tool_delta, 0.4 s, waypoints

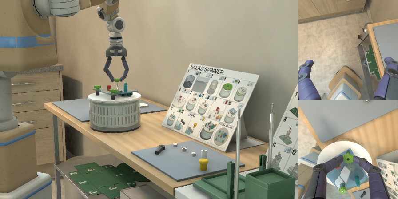R -145 303 1896, 0 100 1, 100 0 6, 19, tips 0 -18 145, 0 17 146. L -639 250 2001, -16 89 43, 94 0 35, 126, tips 0 95 133, 0 -94 134. Base. Camera 500, 0 21 98, 100 1 0

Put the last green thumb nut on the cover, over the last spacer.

R497502501500500501486t500516493i500476490 L500500500501499499500i500499499 B500500500
